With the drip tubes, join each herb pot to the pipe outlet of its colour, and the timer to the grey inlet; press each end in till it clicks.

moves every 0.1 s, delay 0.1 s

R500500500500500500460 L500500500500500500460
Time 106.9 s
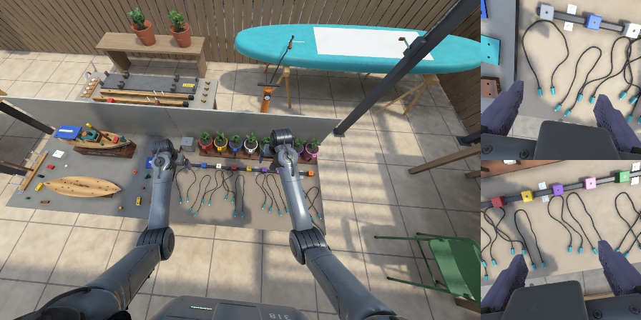C566 R536687328500600500600500492094e551646240 L417708329500600500600500492094e431650240 E505566

R498502495500500500460 L503501496500500500460
R496504487500500500460 L507501488500500500460
R493509472 L514504475
R488514458 L521506463500500500460
R485518448499500500460 L526507453500500500466
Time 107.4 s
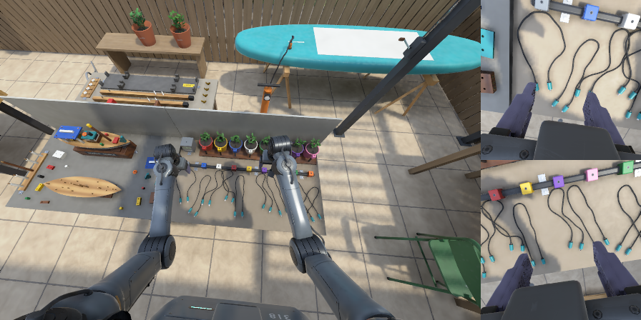C566 R533691317500600500600500492067e552650229 L423709320500600500600500492050e432654229 E505566

R484519444499500500463 L528507450499501500500
R483519444499501500500 L529508450498502500500
R483520444497502501500 L529508450497503500500
R483521444496502501500 L528508450496504501500
R483522444496502501500 L528508450496504501500
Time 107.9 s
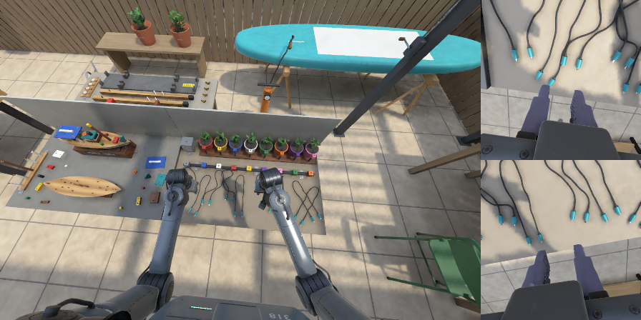C567 R524702286499600496599500490030e556656204 L439713292499600496599501487030e432655204 E505566

R483523444496502500500 L528509450496504500500
R484523444496502500500 L529509450496504500500
R484524446496502501500 L528509450496504501500
R484526446496502501500 L528510450496504500500
R484527447496502501500 L527510451496504500500
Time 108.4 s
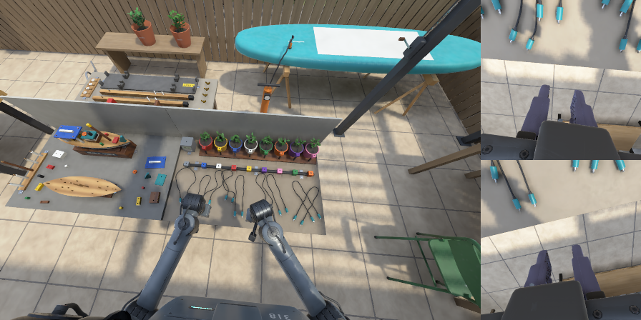C566 R515715255498599489599500486030e562654184 L455718264497599489598501480030e424651186 E505566

R485527449496502501500 L528510452496504500500
R486525455496502501500 L524510457496504501500
R489521463496502501500 L520509465496504500500
R492516474497502500500 L514507476497503500500
R495510484498501500500 L509504484497503500500
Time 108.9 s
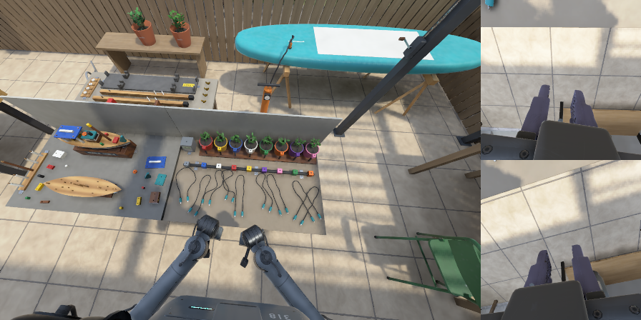C567 R508727233497598482598500482030e564651174 L467723242495598483596500473030e417648181 E505566

R498506493 L504502492
R499502498499501501500
hold
R500499500500500500500
hold
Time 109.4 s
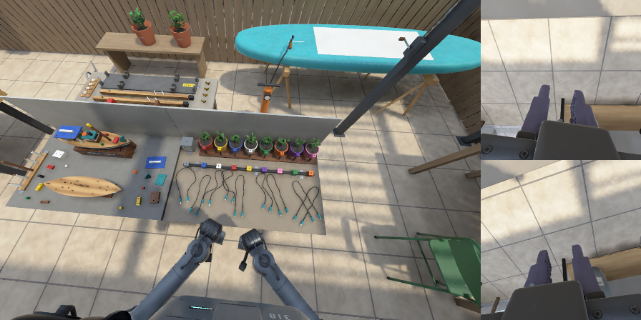C566 R507729231496598481598500481030e563651172 L468724240495598482596500471030e417648181 E505566

hold
B503499499
B512495495
R500500502 B523491491
B534486487
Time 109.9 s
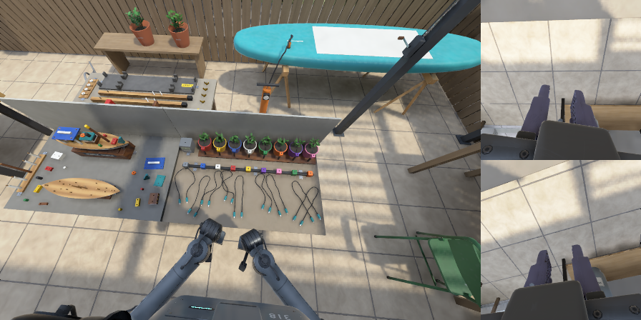C567 R507729230496598481598500481030e563651173 L468724240495598482596500471030e417648181 E505566

B544482483
B551479480
B556477478
B558476477
L501500500 B558476477
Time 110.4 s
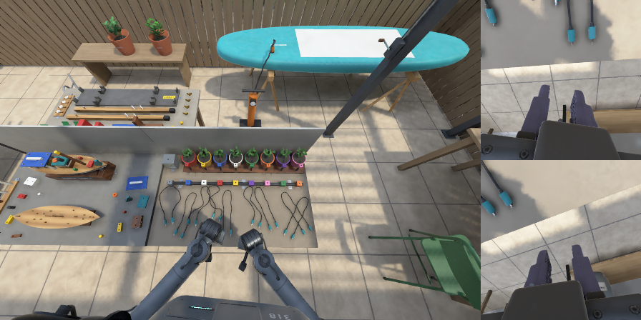C566 R507729231496598481598500481030e563651173 L468724240495598482596500471030e417648181 E505566

B556477478
B551479479
B544482482
B535486486
B525491490
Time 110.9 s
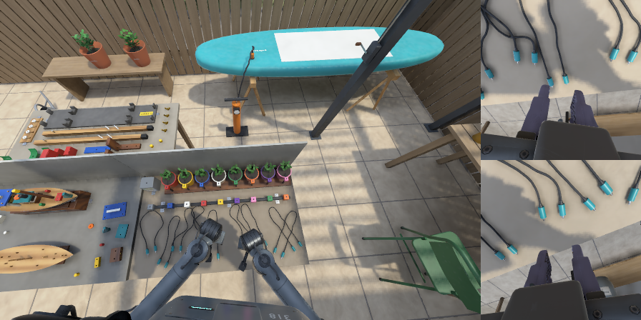C566 R507729231496598481598500481030e563651172 L468724240495598482596500471030e417648181 E505566

B513495495
hold
hold
hold
hold
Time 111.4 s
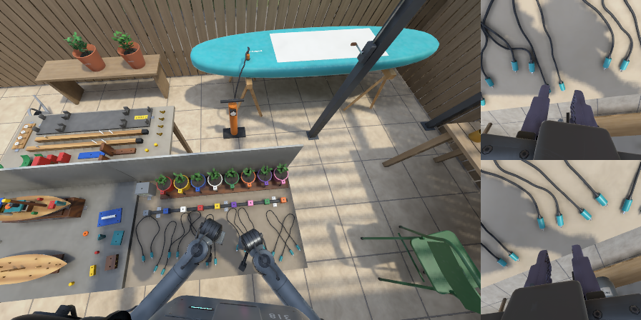C567 R507729231496598481598500481030e563651173 L468724240495598482596500471030e417648181 E505566

hold
hold
hold
E492499
E482498
E478498
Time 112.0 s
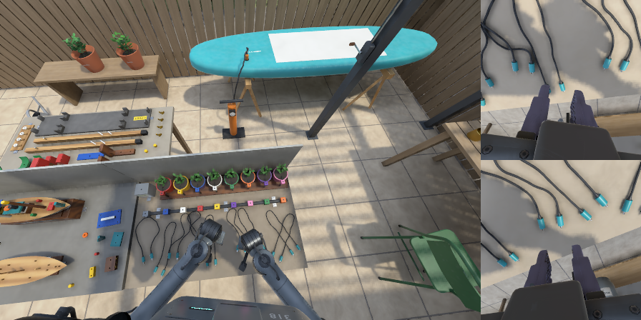C566 R507729231497598481599500484030e565651174 L468724239495598481596500474030e419648179 E503566

hold
hold
hold
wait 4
R500501500 L500501500
R500506500e500506500 L500506500e500506500
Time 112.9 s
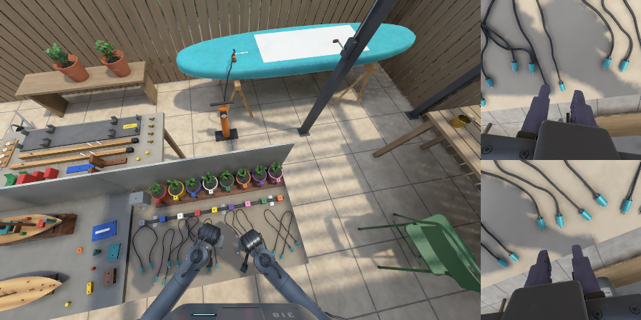C566 R508729231498598481599500489030e568651178 L468724238496598481598500479030e422648174 E500566

R500513500e500514500 L500513500e500514500
R500520500e500520500 L500520500e500520500
R500525500e499521500 L500525500e501521500
R500525500e499521500 L500525500e502521500
R500522500e499520500 L500522500e501521500
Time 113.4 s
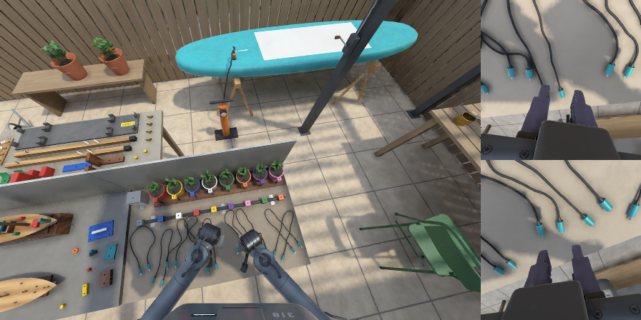C566 R508730231498598481599500489030e568652178 L468725238496598481598500479030e423650174 E500566

R500520500e500520500 L500520500e500520500
R500520500e500520500 L500520500e500520500
R500519500e500520500 L500519500e499520500
R500519500e500520500 L500519500e499520500
R500518500e501520500 L500518500e499520500
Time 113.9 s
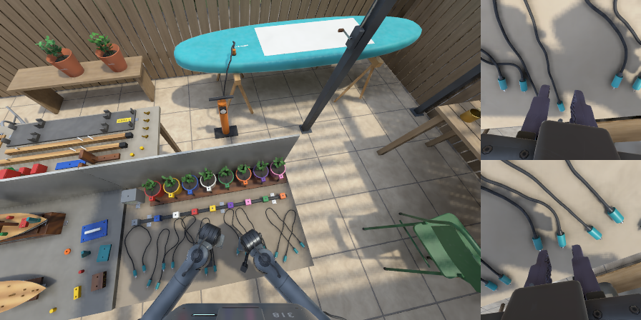C566 R508731231498598481599500489030e567652178 L468726238496598481598500479030e423650174 E500566

R500514500e503520500 L500514500e498520500
R500506500e502512500 L500507500e498512500
hold
hold
hold
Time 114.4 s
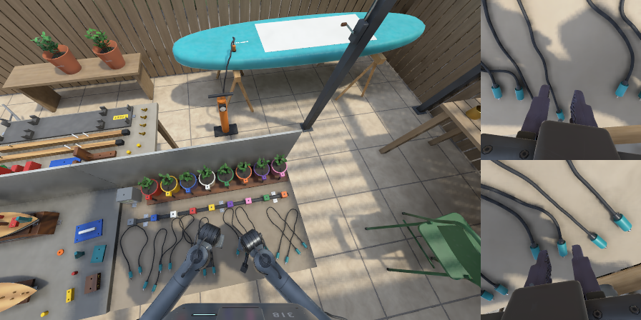C566 R508729231498598481599500489030e568651178 L468724237496598481598500479030e422648174 E500566

L500500500
R500502499499500500500
R499508495494499500500
R499515490487498501500
R498520488483497501500
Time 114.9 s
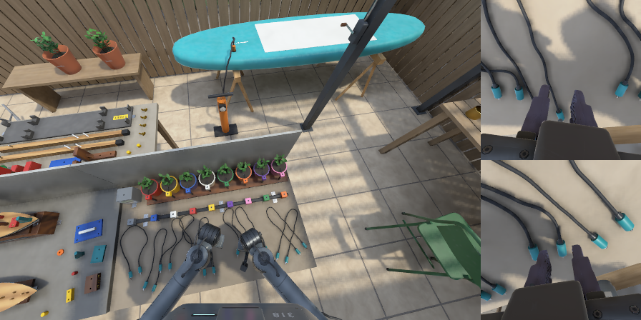C566 R507732229498596471600500491030e561651177 L468724237496598481598500479030e422648174 E500566

R498521489482496501500
R500516494486497501500
R500510497491499501500
R500506498495499501500
R500504499
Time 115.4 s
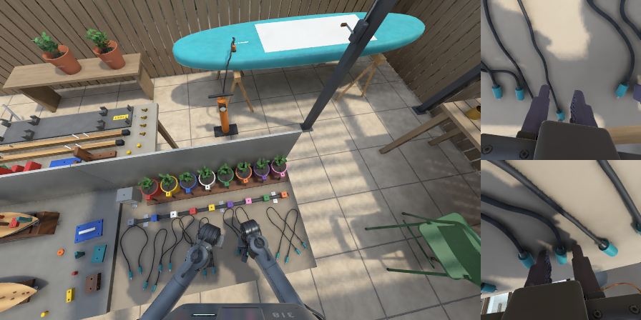C566 R507740226497587450600500495030e548652182 L468724238496598481598500479030e422648174 E500566

hold
R501501501
R501501501500500499470
hold
hold
hold
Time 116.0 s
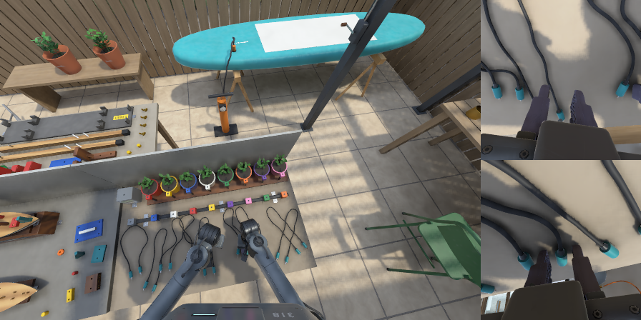C566 R507740226498586449600500496030e548652183 L468724237496598481598500479030e422648174 E500566

hold
R502501500
hold
hold
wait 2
R505491499501500500500 L504500499
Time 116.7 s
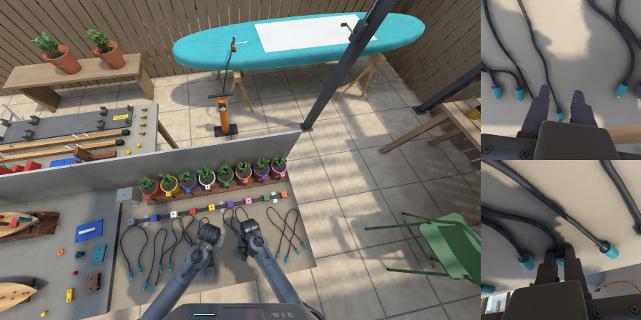C566 R507740226498586450600500495013e548652183 L468724238496598481598500479030e422648174 E500566

R513482499502500500500 L511500498500499500500
R529479500507500500500 L528501495
R543481502512500499500 L543502493500499500500
R551485502514500499500 L551505491500498500500
R550490503515500499500 L549508491
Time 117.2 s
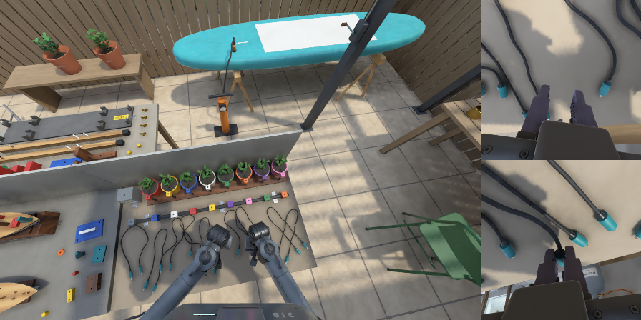C566 R521731226498592462600500495013e562648170 L482725235496598481598500481030e425652182 E500566

R539495503514500499500 L537510493500499500500
R526498502512500500500 L524510496
R512500502507500500500 L511506498
L503502499
hold
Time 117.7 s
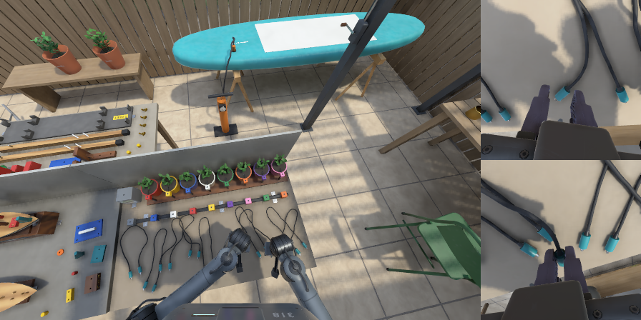C566 R537729227499598481600500495013e572642161 L497729232496598481598500482030e431654187 E500566

R500500500
hold
hold
hold
R500500499
hold
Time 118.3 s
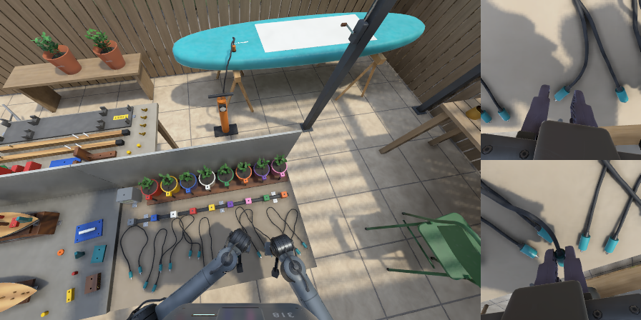C566 R537729227499598481600500495013e572642161 L496729232496598481598500482030e431654187 E500566

hold
hold
L501502497497504501500
L501505493494510503500
L502508490492513503500
L502510488492514503500
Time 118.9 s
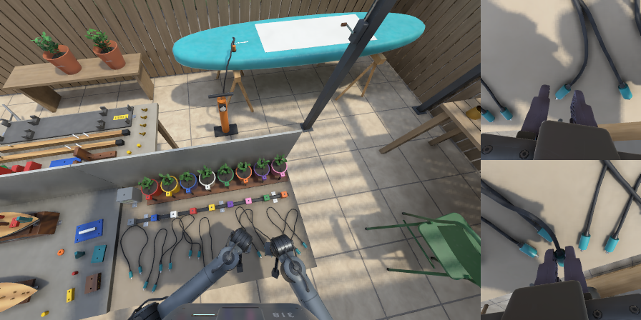C566 R537729227499598481600500495013e572642161 L497730230492597476596501473030e434654189 E500566

L501511487492515504500
L501511489491515504500
L501511493491514504500
L500511495492514504500
L499509496492513504500
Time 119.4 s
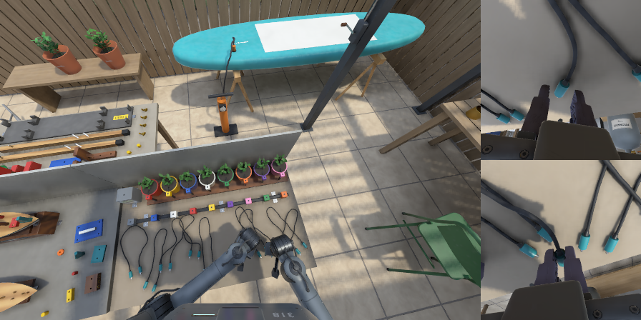C566 R537729227499598481600500495013e572642161 L497737225477591465585501447030e442655195 E500566

L498507497493511503500
L500504500496507501500
L499503500
L500503500
L500503500
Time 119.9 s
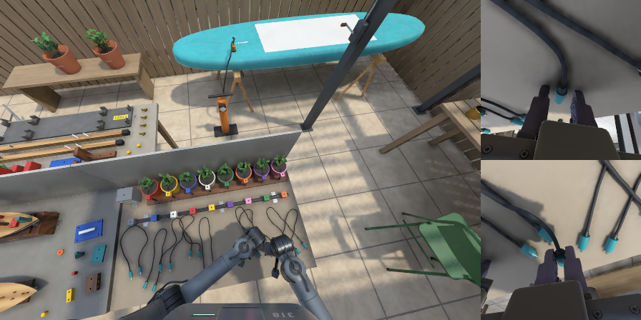C566 R537729227499598481600500495013e572642161 L497740224468587461577499436030e446655199 E500566

R500500500
hold
L500501500500500500470
hold
hold
hold
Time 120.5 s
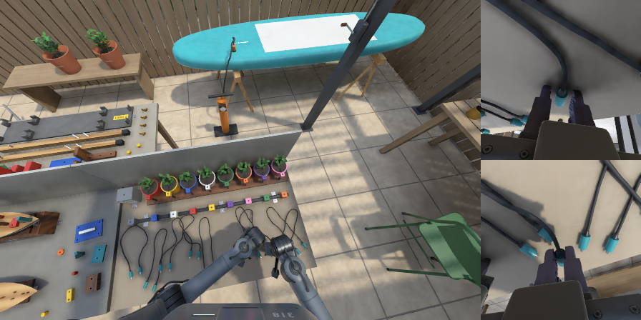C566 R537729227499598481600500495013e572642161 L497740224468587462577500436014e446655199 E500566

L501501498500500500500
hold
hold
hold
R499492506503500500500 L500495503504499498500
R499483514508499500500 L499488508509497496500
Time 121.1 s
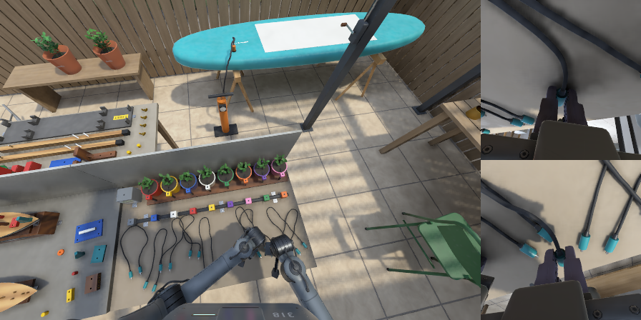C566 R537728228499598482600500495013e573642161 L497739224469588463577501436013e444655198 E500566

R499474527513499500500 L497481516515496493500
R498469539517499500500 L497476524519495491500
R497469548519499501500 L495474530521494489500
R497472551519498501500 L494476533521494489500
R496476552519498500500 L493479535522494490500
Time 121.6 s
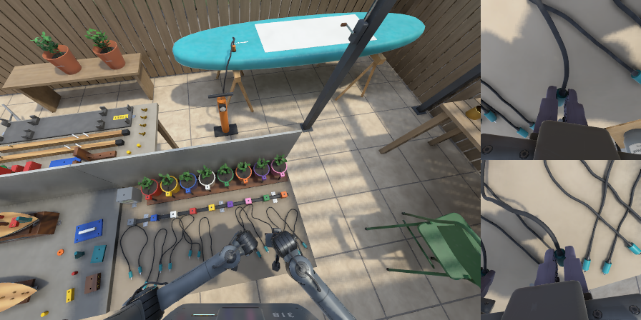C566 R536712250499599513600501498013e593642174 L495727238488599494584507446013e423654199 E500566

R496478554519499500500 L493481538522495490500
R497480557519499501500 L493483540522495489500
R496482555518498501500e522494556 L492485539521494489500
R497484555519498500500e517493555 L491487540521494489500
R498485557519498500500e505496545 L492489542521495489500
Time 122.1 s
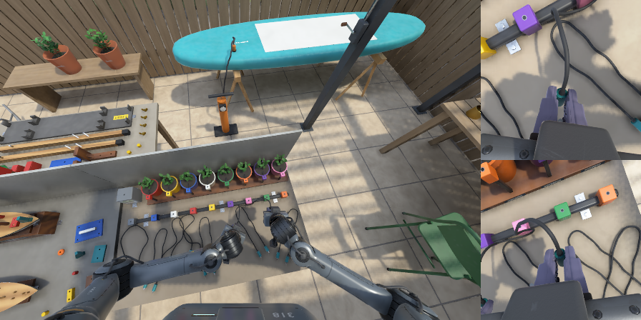C566 R534701280498588548600502501013e609640206 L491718259506593535591510459013e402646224 E500566

R495489556519499500500 L490494541521495490500
R496493556519499500500 L489498539522494490500
R497497553519498500500 L491501537522494489500
R498501547519498501500 L493505533522494489500
R497505537519498501500 L494509525521494490500
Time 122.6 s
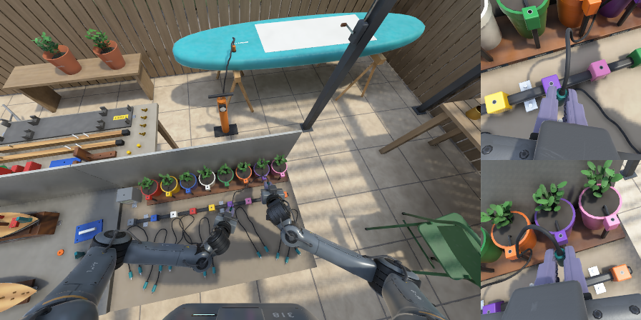C566 R532698310496566575600501505013e604642220 L486717280517569570596504472013e402641238 E500566

R498508527517499500500 L496509517519495491500
R499508516512499500500 L498507509514496494500
R499507508506499500500 L499505504508498497500
R500504503502500500500
hold
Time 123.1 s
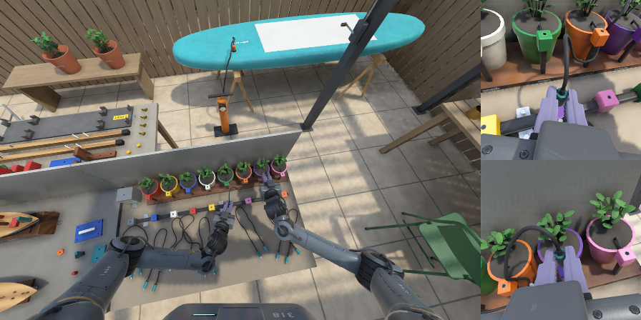C566 R531702319494550586600500506013e599645222 L484720286519550585598500478013e409646233 E500566

R499500499500500500500 L500501500
hold
hold
R500506501 L500506500
R500512501 L500511499e506502500
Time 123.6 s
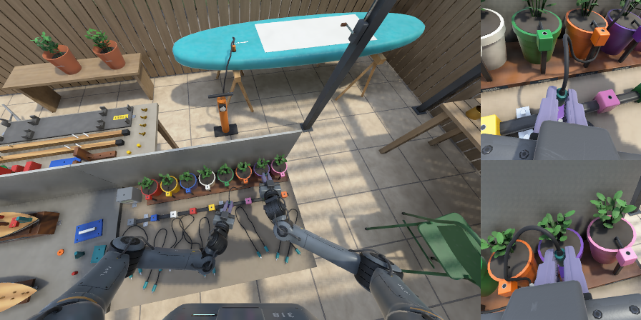C566 R531703318494550586600500506013e598645222 L484721286519550585598500478013e409646233 E500566

R501512499 L500512499
R501510499 L500510500
R500507500 L500507500
R499506500 L499505500
R499505500e499500503 L500505500
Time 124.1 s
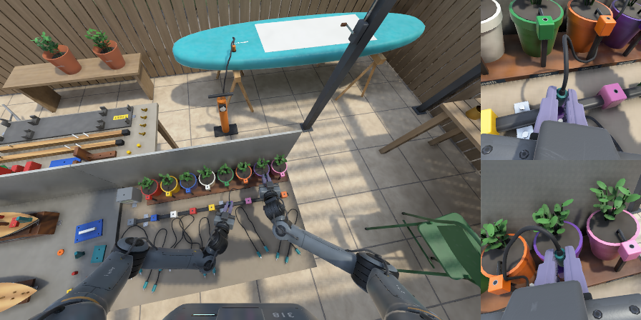C566 R531708318495550586600500506013e596646222 L484726286519550585598500478013e412647232 E500566

R500505500 L500505500
R501508497499500500500 L499507498499500500500
R501512495497500500500 L499511495497500500500
R501516492496500499500 L498513494
R501519490495500499500 L498515492496500502500
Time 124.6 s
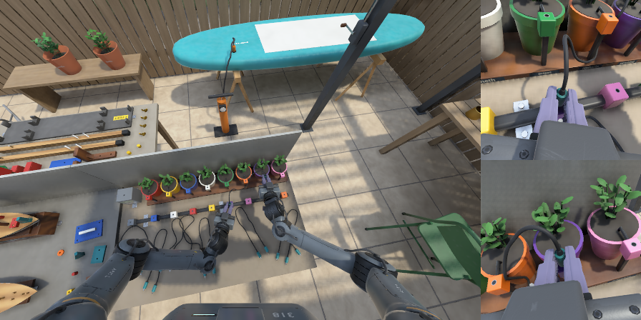C566 R531709318494549587600501506013e596646221 L484728285519549585598499479013e413648231 E500566

R501522488 L498518489495500502500
R501525486493499498500 L497518488494501502500
R501522487 L497518489494501502500
R501520489494499499500 L498516491495501502500
R500512494496499499500 L499509495496500502500
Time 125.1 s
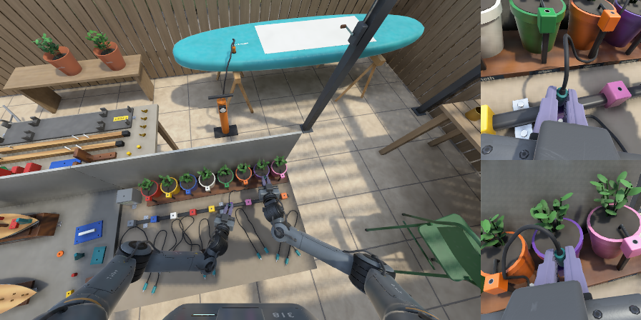C566 R531711318494548587600501506013e595647221 L484729285519548586598499479013e414649229 E500566

R500504499497500499500 L500502499497500501500e497497508
R500502500 L500501500
hold
hold
R500502500499500500517 L500500500500501500517
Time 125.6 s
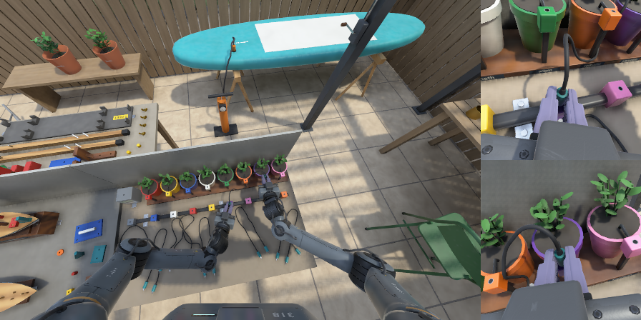C566 R531710318495550587600500506013e595647222 L484729286518550585598500479013e413648232 E500566

hold
hold
hold
hold
R500500500
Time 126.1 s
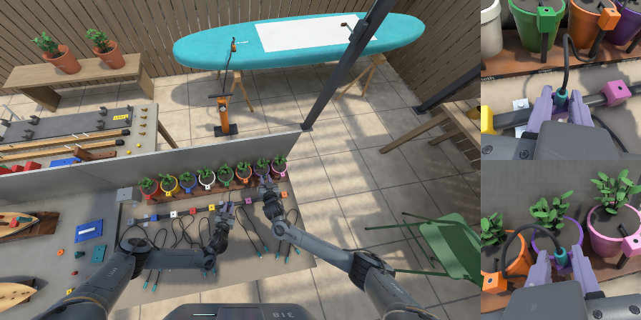C566 R531711318495550586600500506030e595647222 L484729286519550585598500478030e413648232 E500566

hold
hold
R500495495499500500500 L499497497498500500500
R500487487497500500500 L498491492496499500500
R497481472491500499500e517493493 L496483484491498501500
R491479454483500499500e517493490 L494476476483497502500
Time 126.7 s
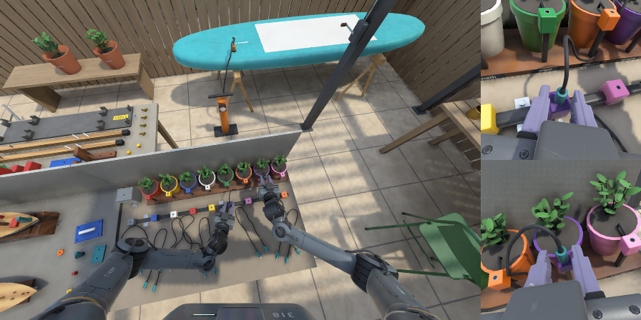C566 R531707314495554584600500506030e599645220 L484726283518554582598499479030e408646232 E500566

R485486441478500499500e509497486 L491471470478497503500
R480498435476500498500e497503486 L489472465477497503500
R478510432476500498500e489508488 L488478461476496502500
R478516433476500498500e485510489 L487487456476496502500
R481518438477500498500e485509489 L487495456478496502500
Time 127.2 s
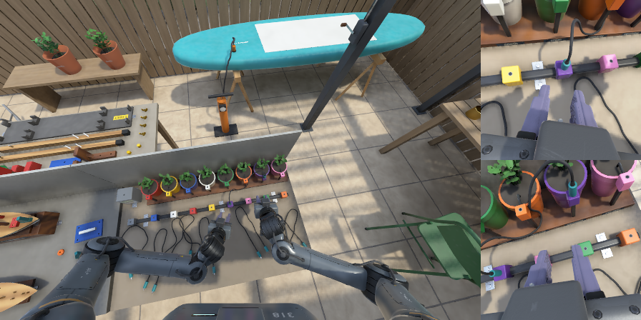C566 R522704281496583555600500506030e598646213 L478712265511584554599496487030e392638231 E500566

R484518446480500499500e486508487 L489501461481497502500
R487518453483500499500e486508483 L491504466483497502500
R489517457484500499500e485507478 L492506468484498502500
R489517459485500499500e482506472 L492509469485498501500
R490518460485500499500 L491511471486498501500
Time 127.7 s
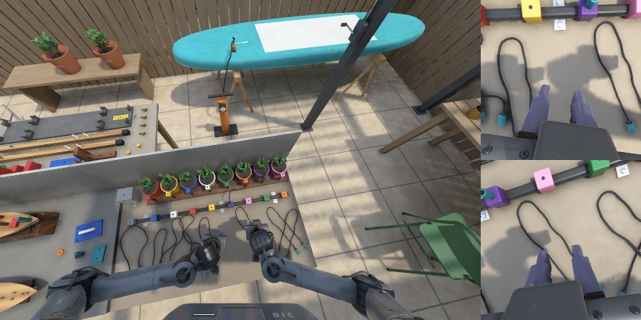C566 R514713254498597524600500506030e590650202 L473713245505597523600496493030e388640199 E500566

R489519460485500499500 L491512472485498502500
R489524459482500499500 L491517472482497503500
R490527460480500498500 L491520471480496503500
R493523467482500498500 L492518476482496502500
R496515481487500499500 L494512487487497502500
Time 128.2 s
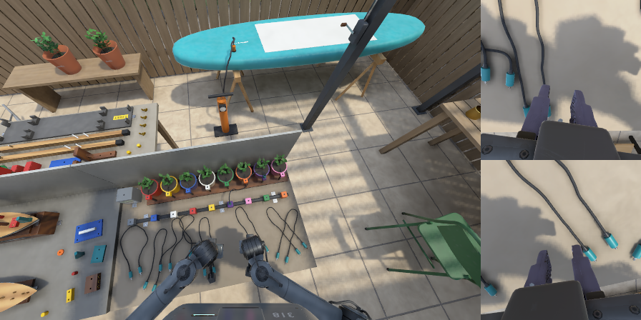C566 R508726231501600490600500507030e573652184 L468722228501599490600499500030e416642165 E500566

R498508493493500500500 L498506496493499501500
hold
R500500499499500500500
hold
hold
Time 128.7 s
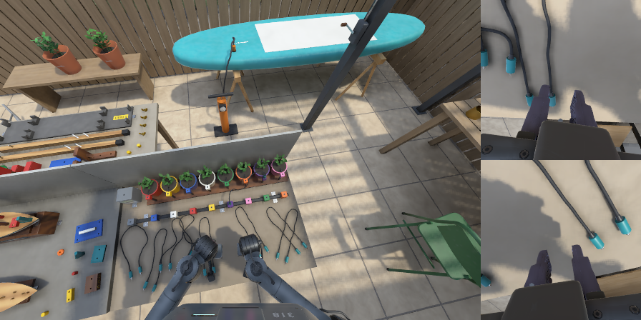C566 R508729228501598480600500507030e568652181 L468724226501598481600499501030e422643163 E500566

B500500501
B499496508
B499488521
R502500500 B499479537
L503500500 B499472550
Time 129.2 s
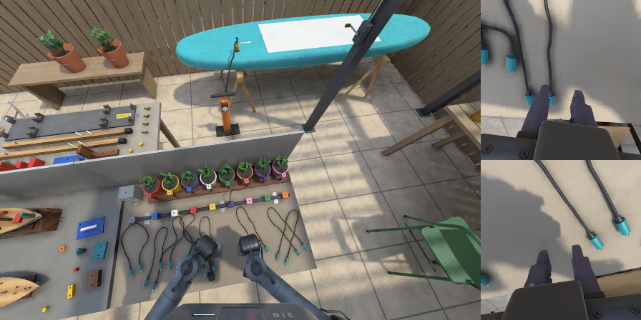C566 R507729228501598481600500507030e570652183 L467724226501598481600500501030e424643162 E500566

B499466560
B499462567
B499461570
B499461570
B499463566
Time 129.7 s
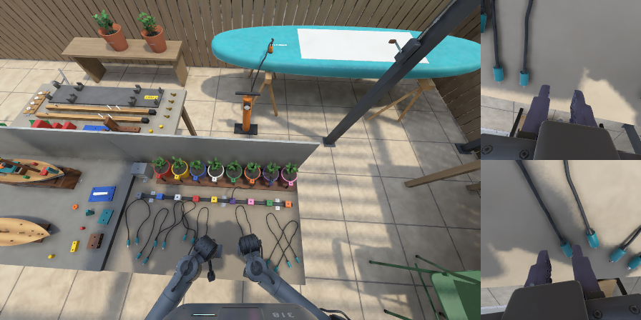C566 R508729228502598481600500507030e571652183 L468724226501598481600499501030e425643161 E500566

B499467558
B500473548
B500481535
B500490520
hold
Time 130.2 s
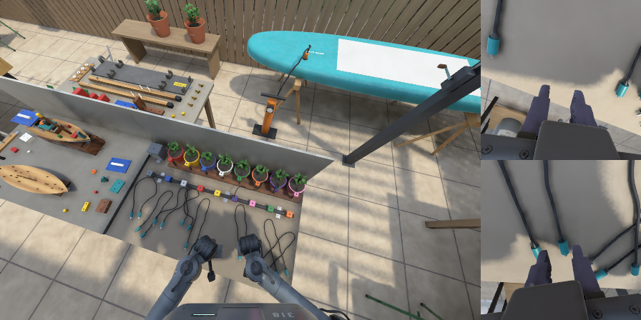C566 R508729228502598481600500507030e569652182 L468724226501598481600499501030e422643163 E500566

hold
hold
hold
hold
hold
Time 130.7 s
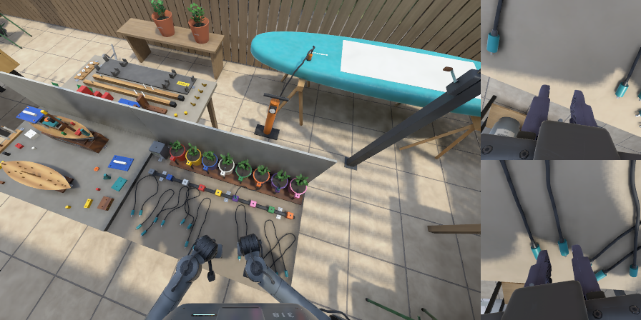C566 R508729228501598481600500507030e568652181 L468724226501598481600500501030e422643163 E500566

R501508495493500499500
R502516490486500499500
R500520489483500499500
R501520491482500499500
R501515495486501499500
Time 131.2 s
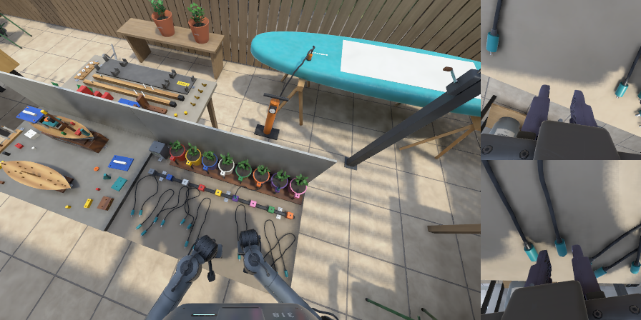C566 R508736224503592461600500507030e555652182 L467724226501598481600500501030e422643163 E500566

R500509497491501500500
R500506498496500500500
hold
R500501501
R500501500500500500470
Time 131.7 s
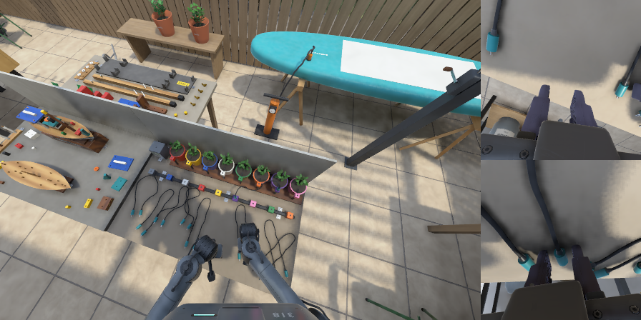C566 R508740223503587450600500506030e550653185 L468724226501598481600500501030e422643163 E500566

hold
hold
hold
hold
hold
hold
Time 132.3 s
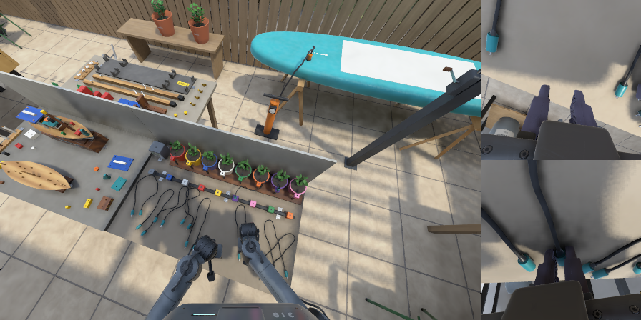C566 R509740223503587450600500506013e550653185 L468724226501598481600500501030e422643163 E500566

hold
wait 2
R505491500 L504500500
R512481502502500500500 L511500500500501500500
R528479505507500500500 L528501501
R542481507512500501500 L544502502500501500500
